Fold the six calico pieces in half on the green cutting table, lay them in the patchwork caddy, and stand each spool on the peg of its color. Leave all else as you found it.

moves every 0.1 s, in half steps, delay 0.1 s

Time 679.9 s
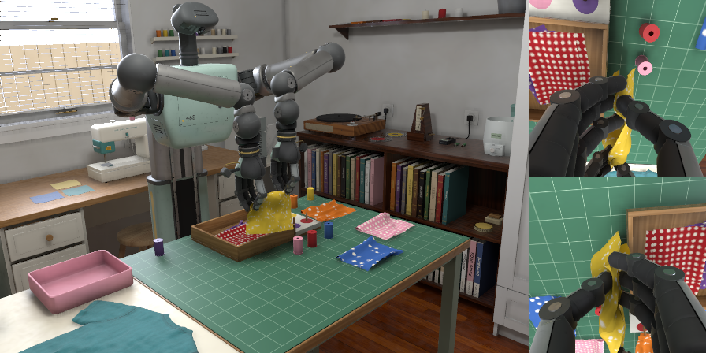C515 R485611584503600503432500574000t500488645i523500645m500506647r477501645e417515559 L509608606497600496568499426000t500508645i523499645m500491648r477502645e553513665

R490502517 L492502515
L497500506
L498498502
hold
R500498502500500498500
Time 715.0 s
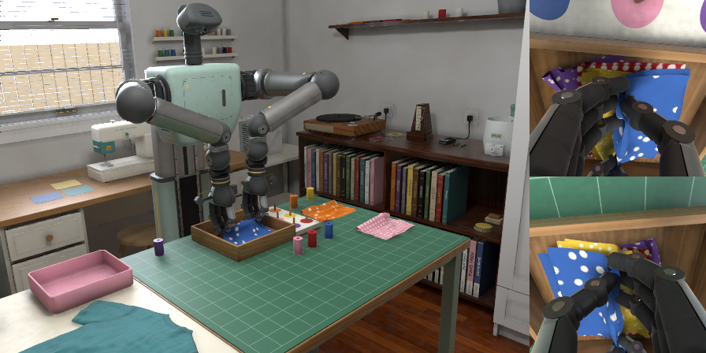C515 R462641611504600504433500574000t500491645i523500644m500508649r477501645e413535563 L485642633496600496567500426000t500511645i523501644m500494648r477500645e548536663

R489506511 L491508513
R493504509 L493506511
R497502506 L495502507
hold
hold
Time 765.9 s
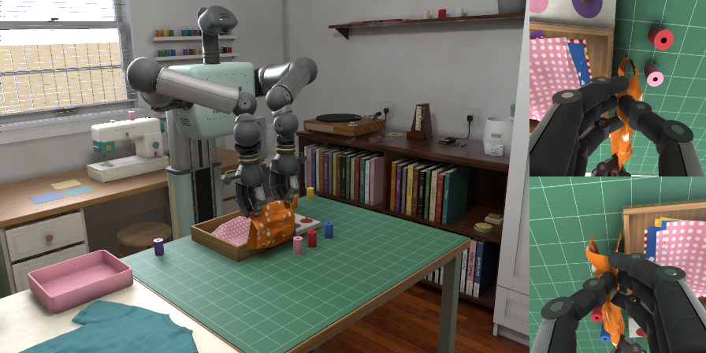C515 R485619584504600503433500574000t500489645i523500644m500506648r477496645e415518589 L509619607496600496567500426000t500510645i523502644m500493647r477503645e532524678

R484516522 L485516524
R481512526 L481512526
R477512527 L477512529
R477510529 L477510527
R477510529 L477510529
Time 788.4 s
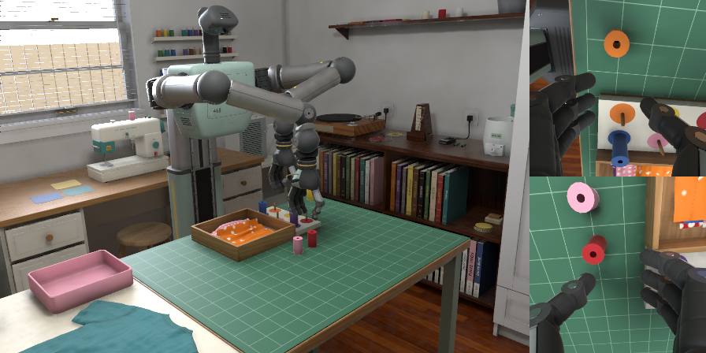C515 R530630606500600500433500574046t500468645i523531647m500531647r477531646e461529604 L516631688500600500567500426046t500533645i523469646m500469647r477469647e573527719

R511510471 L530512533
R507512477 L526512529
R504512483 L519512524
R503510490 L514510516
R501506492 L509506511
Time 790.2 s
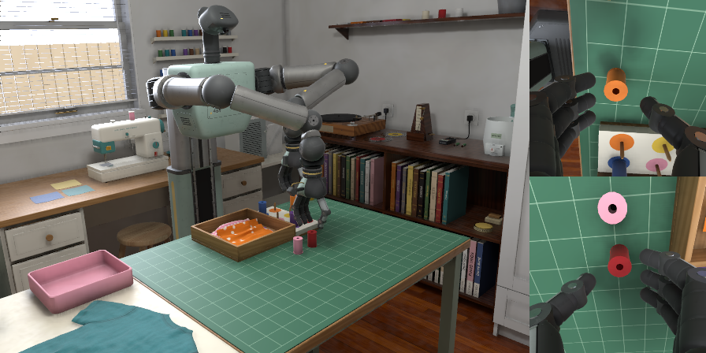C515 R532634600500600500433500574046t500468645i523531647m500531647r477531646e463532606 L523635695500600500567500426046t500533645i523469646m500469647r477469647e577529730

R496514500 L498512500
R496516500 L498516500
R496518502 L498520500
R496520502 L498520502
R498520500 L496520502
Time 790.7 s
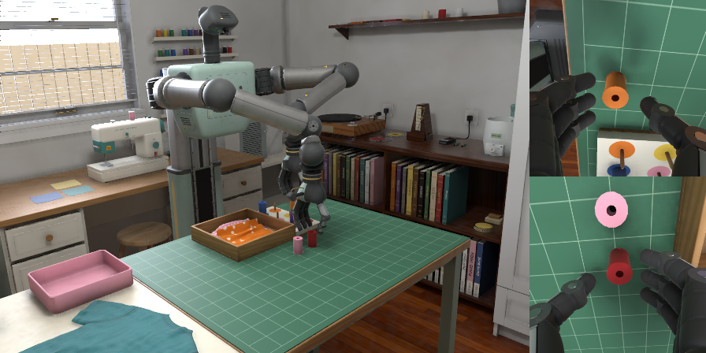C515 R532639600500600500433500574046t500468645i523531647m500531647r477531646e464535606 L523640695500600500567500426046t500533645i523469646m500469647r477469647e577533729

R498520500 L498520500
R496518502 L498516500
R496512502 L498512500
R498508500 L498508500
R498506500 L498506500
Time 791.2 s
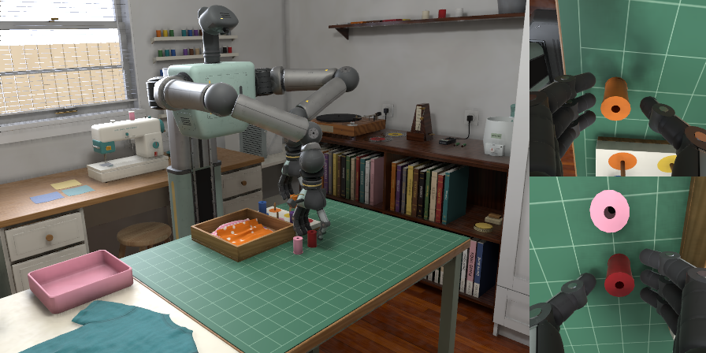C515 R532644600500600500433500574046t500468645i523531647m500531647r477531646e465538606 L523644695500600500567500426046t500533645i523469646m500469647r477469647e577536728

hold
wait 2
Rt500503500i500496500m500496500r500497500 Lt500497500i500503500m500504500r500504500
Rt500507500i500493500m500493500r500493500 Lt500493500i500507500m500507500r500507500
Rt500510500i500490500m500490500r500490500 Lt500490500i500510500m500510500r500510500
Rt500507500i500494500m500495500r500490500 Lt500490500i500505500m500506500r500505500
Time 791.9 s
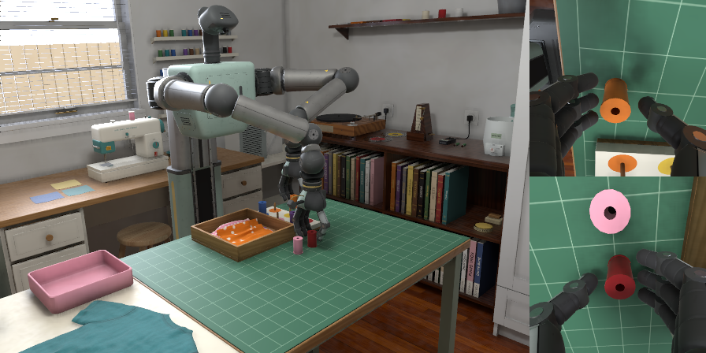C515 R532644600500600500433500574032t500474645i523523647m500524647r477524646e465538606 L523645695500600500567500426032t500526645i523476646m500477647r477476647e577537728

Rt500505500i500494500m500495500r500496500 Lt500495500i500505500m500506500r500505500
Rt500501500i500499500m500499500r500501500 Lt500496500i500504500r500504500
Rt500504499i500497499m500497499r500499499 Lt500498499i500501500m500503499r500502499
Rt500507498i500496499m500496499r500497499 Lt500496499i500501500
Rt500508498i500496499m500495499r500496499 Lr500501500
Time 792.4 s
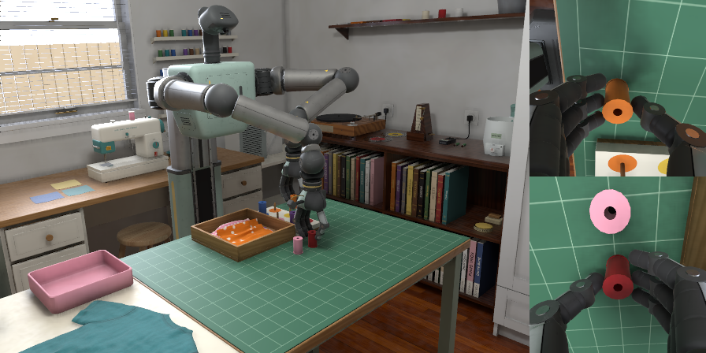C515 R532644600500600500433500574026t500479644i523518646m500522647r477520646e465538606 L523645695500600500567500426027t500523645i523479646m500478647r477480646e577536728

Lt500495499i500502500m500505499r500502500
Rt500506498i500497499m500493498r500497500
Rm500492498 Lm500506499
Rr500498500 Lt500496499i500502500r500502500
Rm500491498 Li500502499m500507498
Ri500499500 Lt500495499
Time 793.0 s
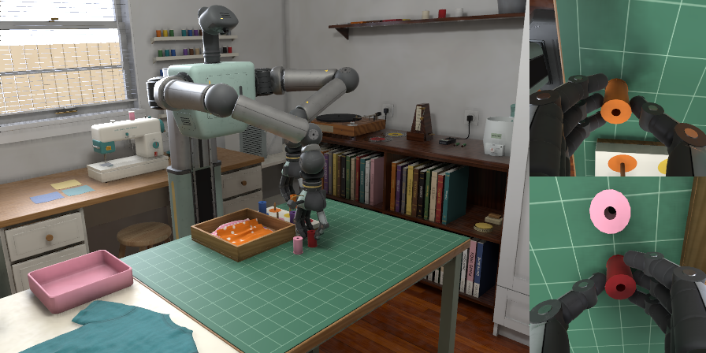C515 R532644600500600500433500574025t500480644i523515645m500523647r477516645e465538606 L523645695500600500567500426026t500521644i523482646m500478647r477483646e577537728

R498496502 L498496502m500508498r500501500
R498492502 L498492502
R498486500 L498488500
R496478500 L496482500
R498472502 L498476500
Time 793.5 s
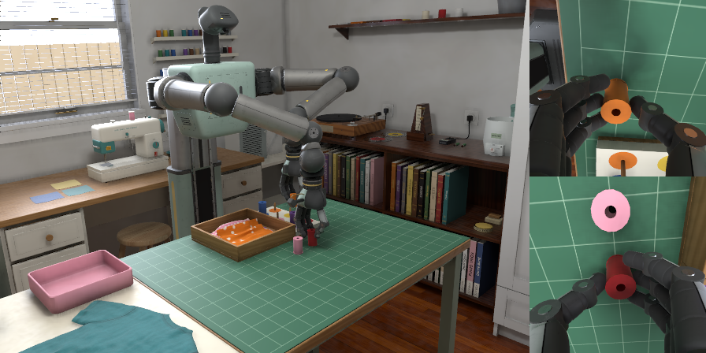C515 R532641600500600500433500574025t500480644i523514645m500523647r477516645e464537606 L522642695500600500567500426025t500521645i523483645m500478647r477484646e577535729

R498468502 L498472500t500496499
R498468504 L496470498m500507498
R501464508e505476505 L493470495e493472491
R504462520 L488468487t500497499
R508460533 L484466480
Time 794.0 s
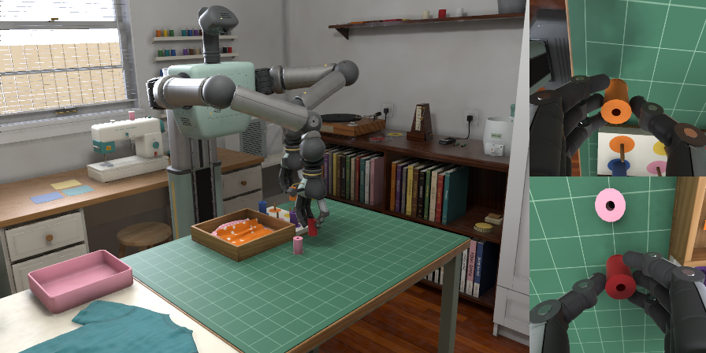C515 R532633602500600500433500574025t500480644i523514645m500523647r477516645e464531606 L522635694500600500567500426025t500521645i523483645m500478647r477484646e576528728

R509464545 L478466470
R508472551 L476472467
R507482556 L472480465t500495499
R507490562 L472486465
R506494566502500502500 L470490465498500498500
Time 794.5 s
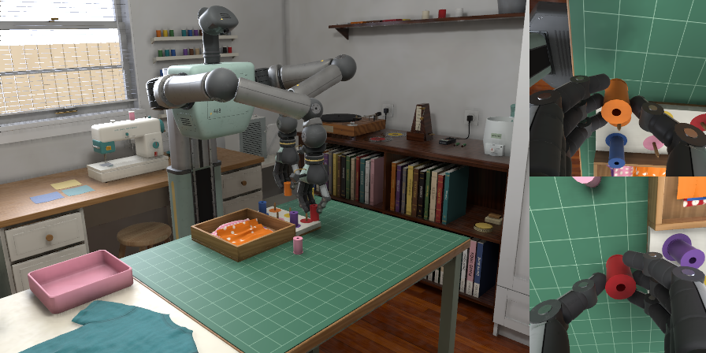C515 R535626616500600500433500574025t500480644i523514645m500523647r477516645e466527609 L516628685500600500567500426025t500521645i523483645m500478647r477484646e572524718

R502494566 L470492465m500508498
R495496563 L470496467t500496499m500507499
R490496556 L470496469t500497499
R485500546 L473498473498500498500m500506498
R483502540 L475500475t500498499i500499501m500506498r500499500
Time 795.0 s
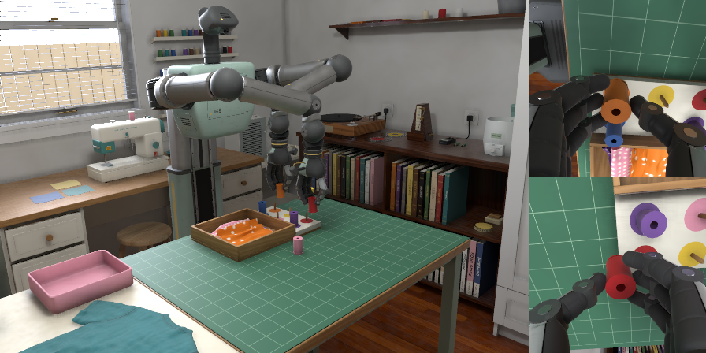C515 R534626633499600501433499574025t500480644i523514645m500523647r477516645e469527611 L508628675501600499567498426025t500522645i523483646m500478648r477484646e565524707

R482504538 L477502477
R485504530 L482502482
R489506523 L484502488t500496499e490500485
R492504517 L489502493t500495499i500501500m500507498r500501500e491498489
R495502511 L494502497t500494498i500501499
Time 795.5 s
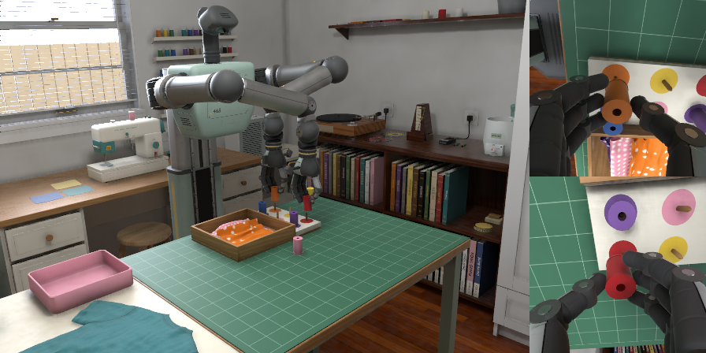C515 R531628640499600501433499574025t500480644i523514645m500523647r477516645e469529611 L504629671502600498567498426025t500522645i523482646m500479647r477483646e561524701

R496500504
Lt500495499
Lt500496499m500506498
Rt500504499m500490497 L498498500m500507498
R498500502 L498500500500500502500
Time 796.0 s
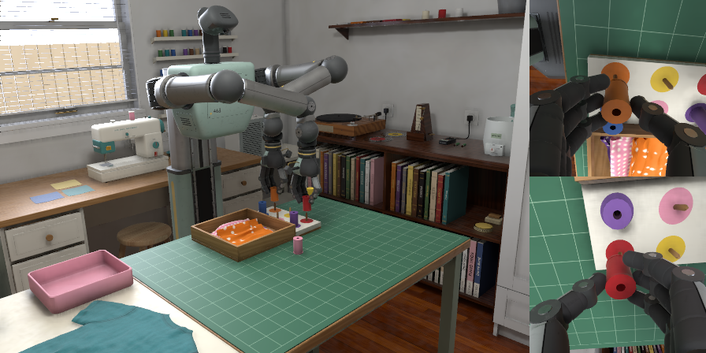C515 R531628640499600501433499574025t500480644i523514645m500522647r477516645e469529611 L504629671501600498567498426025t500521645i523483645m500478647r477484646e561524701

R496500502504500504500 L500502502502500502500
R496502504507500505500 L500504504502500502500
R498504502504500504500 L498504502502500504500
R498506502504500504500 L498504502
R498506502502500502500m500491497 L498504502
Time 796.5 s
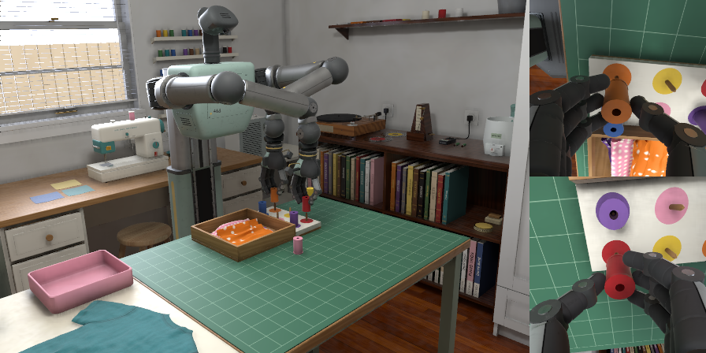C515 R531629640496600505433493574025t500480644i523514645m500522647r477516645e470530611 L504630671499600500567501426025t500522645i523483645m500478647r477484646e562526702

R498506502 L498508502
R496508502 L498510502
R498510500 L498510502
R498512500 L498512500
R498514500 L498514500
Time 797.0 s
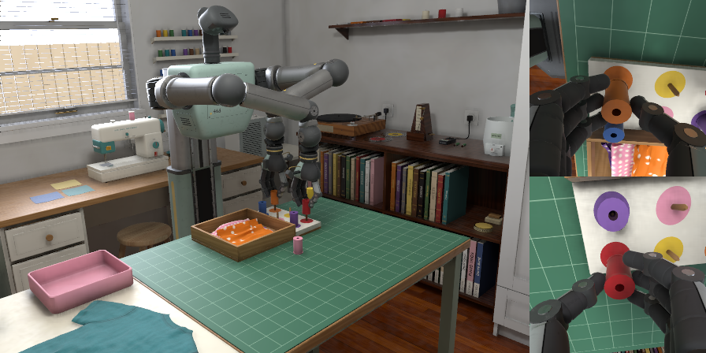C515 R531632640496600505433493574025t500479644i523514645m500522647r477516645e470532612 L504633671499600500567501426025t500522645i523483645m500478647r477484646e562528702

R498514500 L498514500
R498514502 L498512500
R498512502 L498512502
R498512502 L498512502
R498512502 L498512500
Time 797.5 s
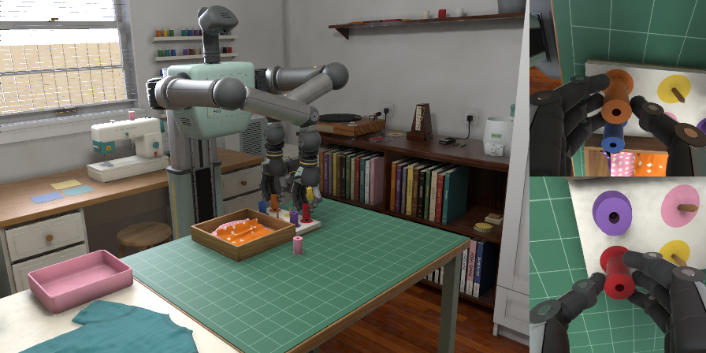C515 R531636640496600505433493574025t500479644i523514645m500522647r477516645e471535612 L504637671499600500567501426025t500522645i523483645m500478647r477484646e562531701

R498510502 L498510500
R498506500 L498506500
R498504500 L498504502
hold
hold
